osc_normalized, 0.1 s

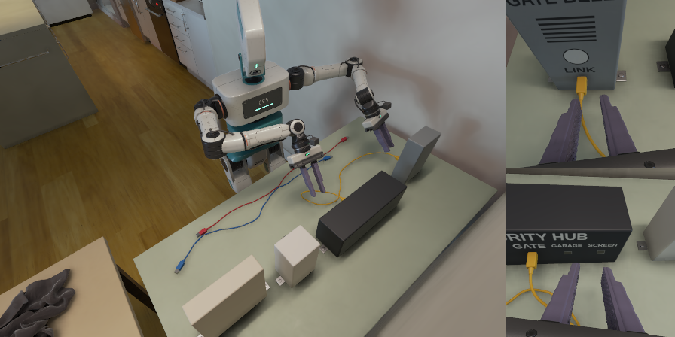R 589 -29 143, 67 -3 -74, -5 -100 -1, 31. L 543 412 106, 62 18 -76, 28 -96 0, 27. Base. Camera 1036 -492 964, -62 28 -74, 49 87 -8

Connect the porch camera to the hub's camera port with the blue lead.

[-0.032, -0.149, 0.015, -0.010, 0.002, -0.056, 0.52, -0.047, -0.053, 0.007, 0.001, 0.003, 0.062, 0.58, 0.000, 0.000, 0.000]
